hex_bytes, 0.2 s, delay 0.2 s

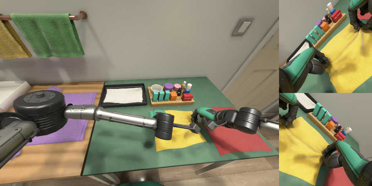R 296 471 263, -1 100 -1, -22 1 97, 0, tips 17 45 121, 23 59 125, 5 56 124, -10 43 56, -22 42 51. L 102 471 247, -1 100 -1, -13 -1 -99, 0, tips 17 -51 120, 23 -54 125, 6 -45 120, -10 -43 56, -22 -42 51. Base. Head -5 36. Camera 1281, 1 70 72, 100 -1 0

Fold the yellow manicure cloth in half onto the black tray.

800800800800800800FFF800800800800800800800800800800800800800800800800800800800800800FFF800800800800800800800800800800800800800800800800800800800800
